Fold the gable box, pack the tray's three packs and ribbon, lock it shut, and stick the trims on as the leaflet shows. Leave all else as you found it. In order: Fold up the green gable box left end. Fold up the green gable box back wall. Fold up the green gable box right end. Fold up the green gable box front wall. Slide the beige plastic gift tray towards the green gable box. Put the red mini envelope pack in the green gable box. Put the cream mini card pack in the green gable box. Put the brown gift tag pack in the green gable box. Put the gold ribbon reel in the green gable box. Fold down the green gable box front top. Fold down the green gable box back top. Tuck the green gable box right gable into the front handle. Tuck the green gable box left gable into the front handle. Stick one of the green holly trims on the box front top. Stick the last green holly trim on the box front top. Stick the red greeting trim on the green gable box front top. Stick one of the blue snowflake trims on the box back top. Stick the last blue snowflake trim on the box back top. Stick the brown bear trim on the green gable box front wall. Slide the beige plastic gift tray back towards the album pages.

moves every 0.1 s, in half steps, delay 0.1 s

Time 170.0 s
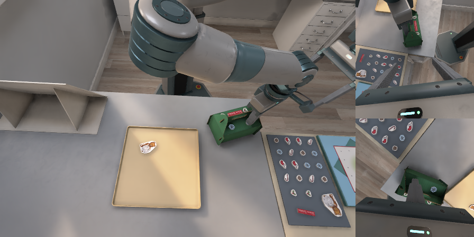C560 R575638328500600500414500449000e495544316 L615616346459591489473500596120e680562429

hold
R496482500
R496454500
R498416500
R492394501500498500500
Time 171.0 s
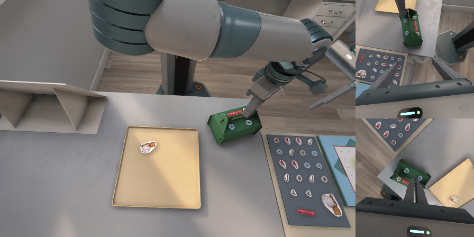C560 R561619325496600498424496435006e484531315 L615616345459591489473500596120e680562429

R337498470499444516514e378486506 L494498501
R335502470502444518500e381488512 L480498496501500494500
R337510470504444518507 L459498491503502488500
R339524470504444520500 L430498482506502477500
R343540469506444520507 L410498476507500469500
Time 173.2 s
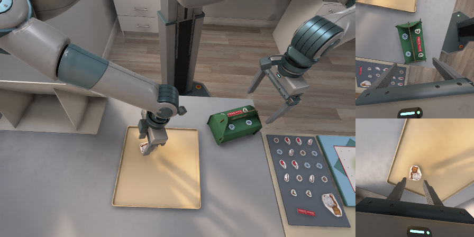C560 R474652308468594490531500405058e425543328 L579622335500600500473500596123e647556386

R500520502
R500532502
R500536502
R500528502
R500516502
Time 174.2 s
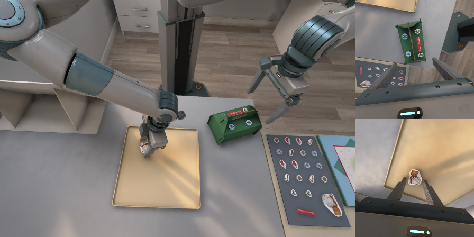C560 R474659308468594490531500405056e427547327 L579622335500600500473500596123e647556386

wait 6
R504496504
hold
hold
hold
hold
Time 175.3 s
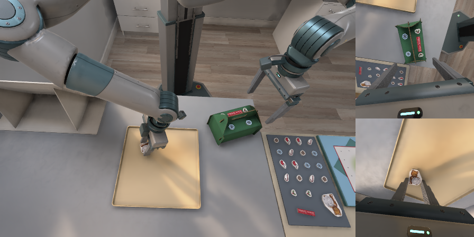C560 R474659308468594490531500405044e427547327 L579622335500600500473500596123e647556386

R502476502 L486516499
R508456501502500498500 L469536495500498500500
R532438503515496487500 L451564490500496500500
R559432505530492471500 L441580485500494500500
R591430504544488454500 L444592485
R615430504551484441500 L453594488
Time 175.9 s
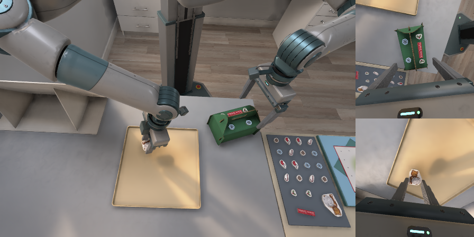C560 R478651308474596495533504406044e424543328 L572631334500600500471500596123e641562384

R629434505554482433500e504498498 L465586493
R635442506554482427500 L476570496
R635460505550484425500 L486546499
R633480503547484422500 L492522501498500500472
R629504501545486420500
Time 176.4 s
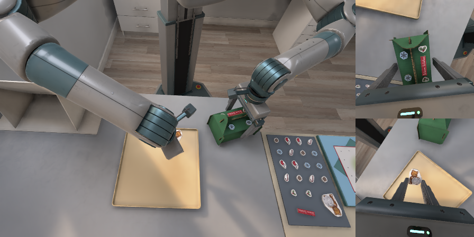C560 R503638309516594531550520416044e424543328 L565648332500600501470499595123e633572382

R625524501543488418500 L500498502498498500500
R622536500541492416500 L502498502500480500500
R616542500537494419500 L502498502500456500500
R602538501530498427500 L500498502500432502500e496512502
R581532503523500440500 L500498502498416500500
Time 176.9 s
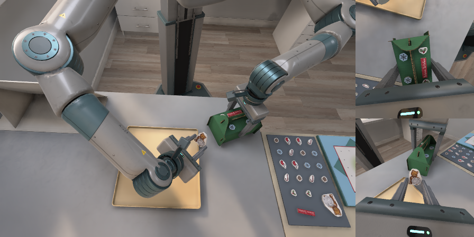C560 R528642308556558559566511426044e438567326 L565649331500600500462500592097e632573382

R551520504515502461500 L500498504498408500500
L500498504500406500500
L500498502500406500500
L500498502500406500500
R502498504 L500498504498406500500
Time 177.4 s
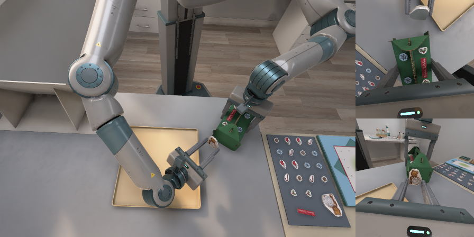C560 R539646307569534564568500427044e451582327 L565649331500600500414500552097e631577383

L502498502498404500500
L500498502500404500500e493524509
L500498502500404500500
L500498502500406500500
L500498504500408500500
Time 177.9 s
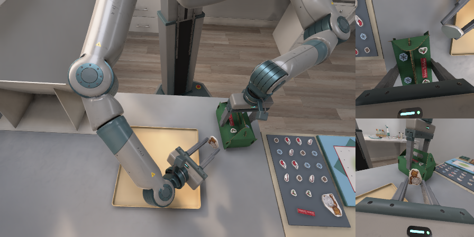C560 R539646307569534564568500426044e451582327 L564649331500600500402500479097e630584386

L502498502500416500500
L500498504500428500529
L502498502500452500500
hold
hold
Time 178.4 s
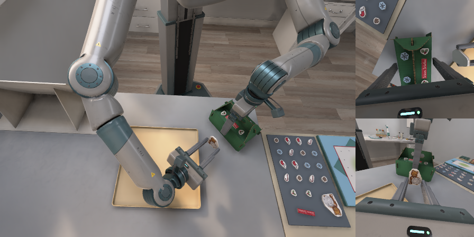C560 R539646307569534564568500426044e451582327 L565648331500600500424500435126e628588387

L500494504
L498476502
L498454502e503472486
L498438500
L498436500
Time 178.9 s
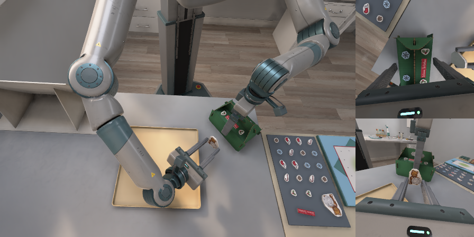C560 R539646307569534564568500426044e451582327 L564646331500600501427500432126e628587387

L498452500
hold
L500490502
hold
hold
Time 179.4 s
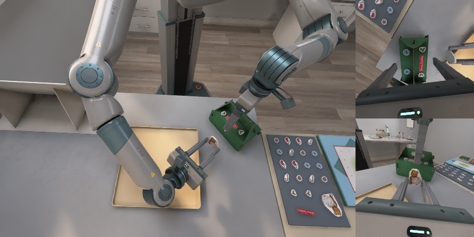C560 R539647307569534564568500426044e451582327 L564637331500600501426500432126e629582385

Re513494493
Re517484487
Re521474482
Re522470480
Re523472482
Re525472482
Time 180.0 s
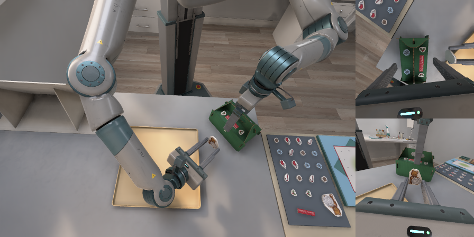C560 R539647308569534564568500426044e452578325 L564637331500600501426500432126e629582385

Re527476484
Re527476484
hold
R500498502e523486490
hold
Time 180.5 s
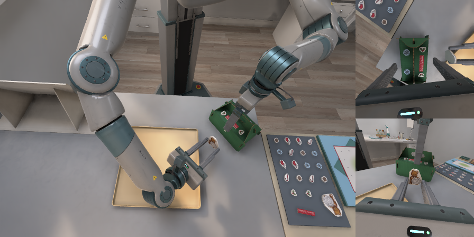C560 R539646307569534564568500426044e455572322 L564637331500600501426500432126e629582385

hold
hold
hold
R512508521500506500500 L500498502498514500500
R526520540500512500500 L500498504498528500500
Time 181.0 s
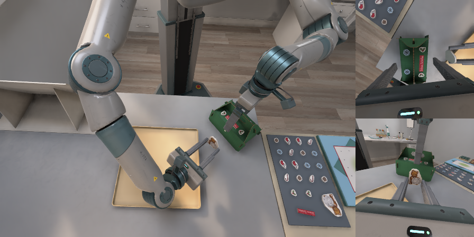C560 R539647307569534564568500426044e456571322 L564637331500600501426500432126e629582385

R537534559500520500500 L500498504500528500500
R544536566500522500500 L500496504500518500500
R550530564500518500500
R553518558500512500500e496512504 L500500502
R550506544 L502516504
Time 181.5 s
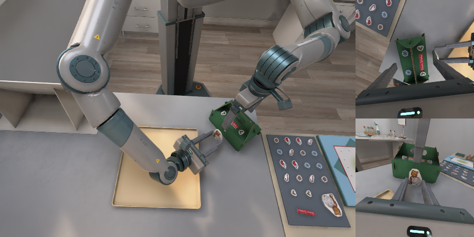C560 R547653319576534555558500419044e448573324 L564637331500600500418500443126e629581384

R541502535 L504534504
R526498522 L504554506
L504564504
L502562504
R500498502 L502554504
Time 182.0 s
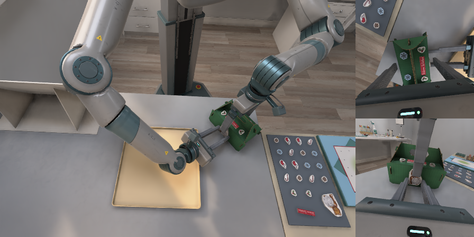C560 R553654324577534554557500418044e449574324 L564646331500600500418500443126e629585386

L502532504
L502518504500500500473
L500504502
L496500498
hold
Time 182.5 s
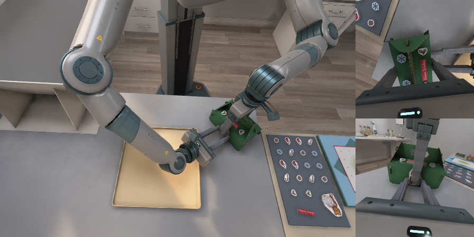C560 R554654324577534554557500418044e449574324 L564652331500600500418500443102e628589388

hold
hold
R500498504500500500512
hold
hold
R502498502
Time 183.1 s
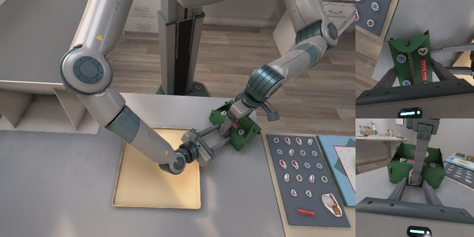C560 R553654324577534554557500418056e449574324 L564652331500600500418500443102e628589388

hold
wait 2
R483496491
R466494479
R449488466498500502500
R443478463496500504500 L500498502500500498522
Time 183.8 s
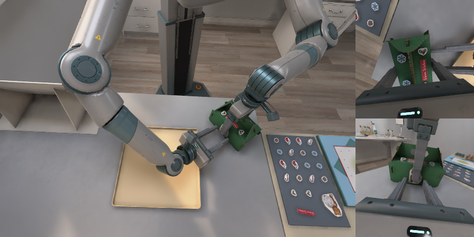C560 R550654322577534554557500418056e448574325 L564652331500600500418500443102e627589387

R440454457491500513500e465438491
R436428457486500519510e453406488 L500496502
R434408453482500526500e451380486 L500476502
R432402458482498528509 L500450504
R441412463484498523500 L500416504e511458483
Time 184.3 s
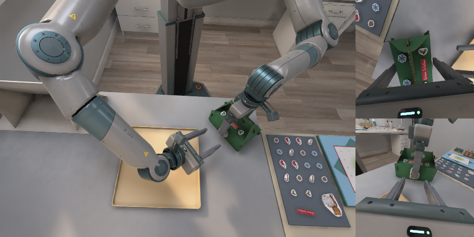C560 R537642312573546550557500418076e439560323 L564651331501600500418501443124e627588387

R453430470488498519505 L500394504e514440477
R472456482491500513500 L502376502e521410468
L506372505500502500500e529388467
L529380516500518500500e548380480
L553392530500536502500
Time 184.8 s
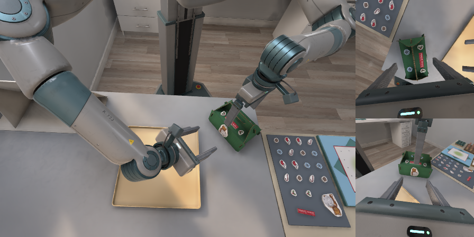C560 R530631307567557546557500418080e432544324 L564628331501600500417500444124e631575382

L576408542502550502500
L586422549502556502500e585420535
L580436543502552500500e577422536
L565452535502542500500
R498498502 L538470523502528500500
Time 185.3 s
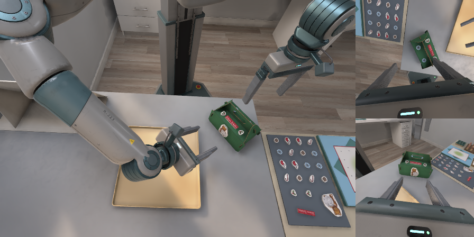C560 R530631307567557546557500418080e433544324 L579611339500600499403500475124e647556386

hold
hold
hold
hold
R502504498507512515500 L486512499500484500500
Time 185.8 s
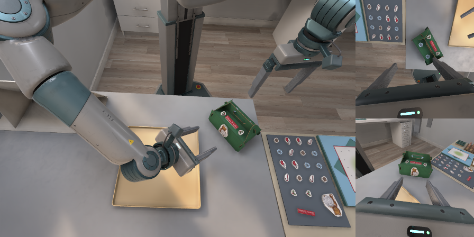C560 R529631307567557546557500418080e432544324 L582609340500600500401500483124e651552389

R501512492517524533496e517488492 L469528495500470500463
R501520486525542552500e519486490 L449546488500454500500
R498526480530552564494e523486490 L441554487500446500460
R498526478530562568500e525482490 L441558485498446500500
R500524476528568568495e533474485 L449560488498452500500
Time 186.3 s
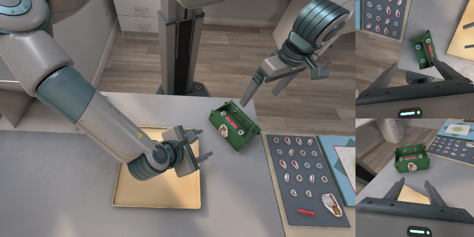C560 R529635304559569541533526409070e434541323 L574616338500600501409501459124e646556385

R500526478524572566500e549460482 L467562493498468500460
R500526478522574564494e555458481 L482560500498484500460
R498526478517578561500e563452481 L496556500498496500460
R498524476513580559494e565458482 L498552502498500502460
R496522476509580555500 L500536502500500500465
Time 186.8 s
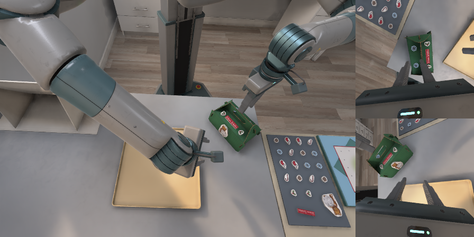C560 R529641299541587528469543415053e443534320 L569628336500600500418500443022e639564383

R496522476506582552494e583456483 L507530507
R498522476502584548500e587452486 L502508502500500500500
R496520476498586546494e591460488
R494520478494586545500e596462492
R496518478491586541494e592480492
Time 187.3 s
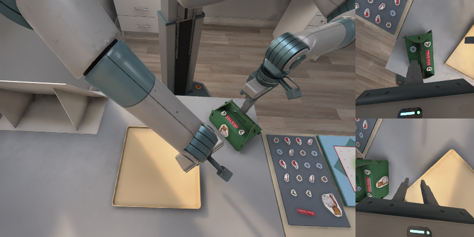C560 R528646294520597513416524452041e458524317 L569632337500600501418500443000e639567384

R498518478489582535500e582490495
R498516480486574529497e568500496
R497512486488554521500e550504498
R497504494493532513500e530508497
hold
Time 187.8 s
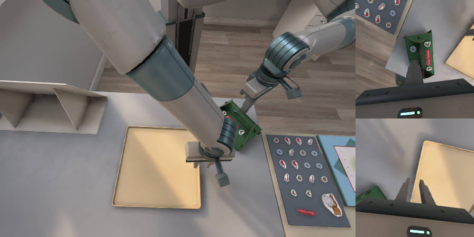C560 R527650289502600501400502500032e473520316 L569632337500600500418500443000e639567384

hold
hold
hold
R498512504e496524496 L502512504
R497526506e487546493 L502524504
R495538506e477558494 L504536504
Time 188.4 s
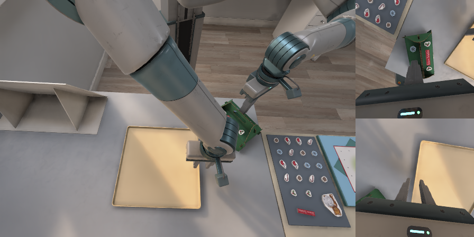C560 R527650289500600500400500503032e474521316 L569633337500600500418500443000e639567384

R497540506e479564494 L502534504
R496538504e482560496 L501526506
R498532504e492548497 L495512510
Re496532498 L493502515
L491498515
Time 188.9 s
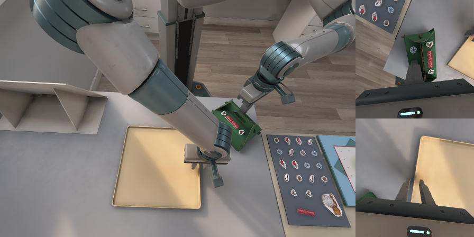C560 R526658290500600501400500504032e470531315 L569639337500600501418500443000e639571385

L495498512
R500498502
hold
R500498502500498500468
hold
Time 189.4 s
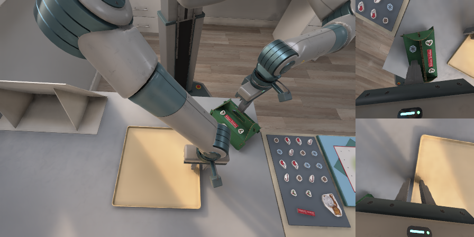C560 R526660290500600500400500503032e470533315 L568639339500600500418500443000e639571385

hold
hold
L500496502
L502488500
L504478496
L506466496
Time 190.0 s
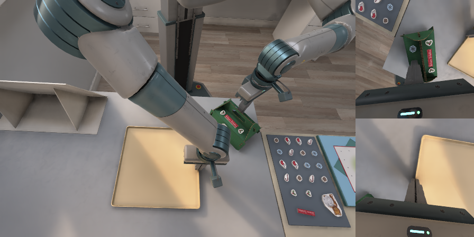C560 R526660290500600500400500503003e470533315 L568638339500600500418500443000e639571385

L506458497
L504466500
hold
hold
hold
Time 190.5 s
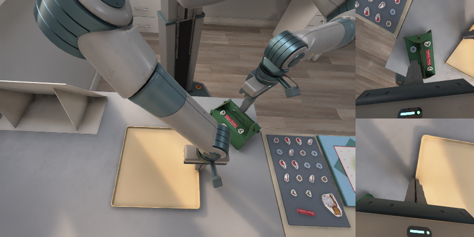C560 R526660290500600500400500503003e470533315 L568632338500600500418500443000e639568384

hold
R483498489e480516502 L501476506500498500500
R462498473e456532504 L501454508500496500500e506474496
R440498457e430546506 L503430512498494500500e510462495
R429498450500502500500e421554511 L509420513500498500500
R425498448e425560512 L532418519500514500500
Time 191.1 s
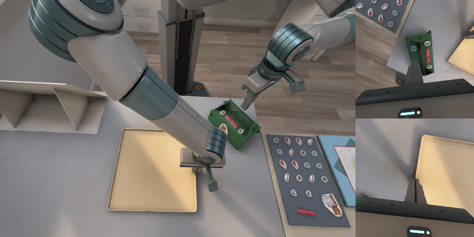C560 R522660286500600500400500502003e464536315 L569627338500600500419500442000e640564384

R425498448e429556516 L560418523500532500540
R424498452e441542515 L589420529500550500540
R420498459e447530515 L599424530500556500540
R409498468e449512514 L593434528502552500540
R400498476e441504519 L574448524502542500540
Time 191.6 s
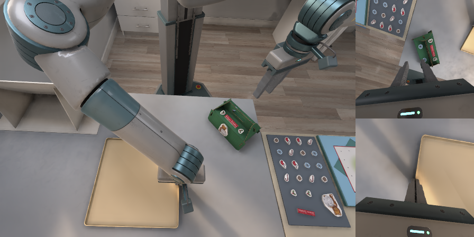C560 R506660276500600500400500503003e449545318 L580610343500600499408500461043e651554389

R389498487 L545466514502528500540
R385498498 L521484508500514498540
R384498504 L506494503500504498512
R384498506
R384498506
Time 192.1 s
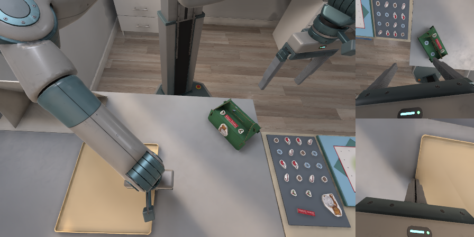C560 R484660273501600500400501503003e434545324 L590603345500600500402500480124e658549394

R384498508
R384498508
R384498506
R384498506
R384498506
